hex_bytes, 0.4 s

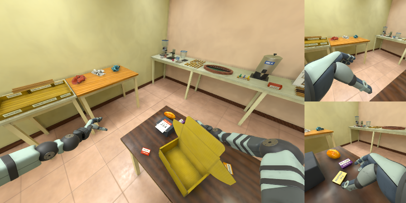R 295 641 506, -72 64 27, 35 -1 94, 43, tips 13 1 105, 12 76 106, 5 37 62, -9 34 55. L -308 503 413, 60 60 53, 60 10 -80, 81, tips 13 10 103, 18 -89 104, 3 -89 105, -11 -90 102. Base. Head -2 38. Camera 702, 0 62 79, 100 0 0

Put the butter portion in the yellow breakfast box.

7C27F498180080080077D800800800800800800800800800800800800800800800800800800000800800800800800800800800800800800800800800800800800
